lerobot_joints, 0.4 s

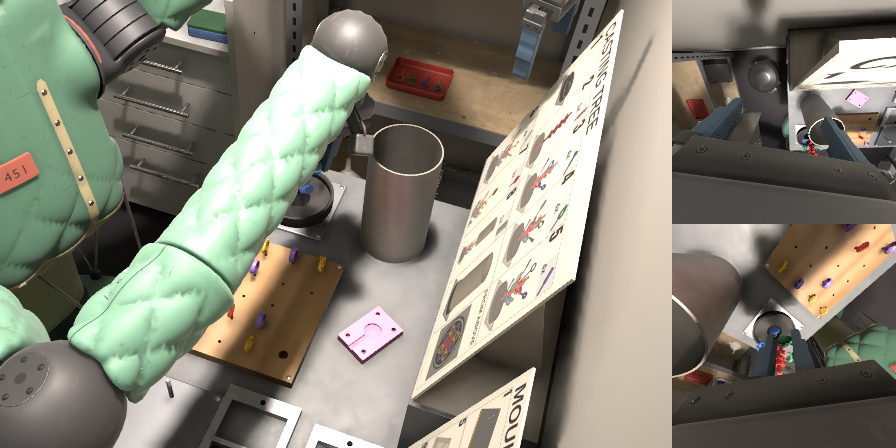R joints 104 10 -80 106 -63 99 -61, 526 190 161, -17 -5 -98, -31 -94 11, 22. L joints 145 53 -124 94 120 -100 34, 721 416 321, 0 0 -100, 0 -100 0, 110. Torso joints 461. Camera 950 -413 899, -35 55 -76, 81 58 5
{"right_j1.pos": 104.0, "right_j2.pos": 9.6, "right_j3.pos": -80.2, "right_j4.pos": 106.2, "right_j5.pos": -63.3, "right_j6.pos": 98.7, "right_j7.pos": -60.9, "right_grip.pos": 20, "left_j1.pos": 144.7, "left_j2.pos": 53.5, "left_j3.pos": -124.3, "left_j4.pos": 94.5, "left_j5.pos": 120.3, "left_j6.pos": -99.9, "left_j7.pos": 34.2, "left_grip.pos": 100, "t1.pos": 460.7}

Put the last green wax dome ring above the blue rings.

{"right_j1.pos": 100.5, "right_j2.pos": 4.0, "right_j3.pos": -79.5, "right_j4.pos": 106.9, "right_j5.pos": -74.2, "right_j6.pos": 97.7, "right_j7.pos": -89.4, "right_grip.pos": 19, "left_j1.pos": 144.6, "left_j2.pos": 53.4, "left_j3.pos": -124.3, "left_j4.pos": 94.4, "left_j5.pos": 120.3, "left_j6.pos": -99.9, "left_j7.pos": 34.2, "left_grip.pos": 100, "t1.pos": 460.6}
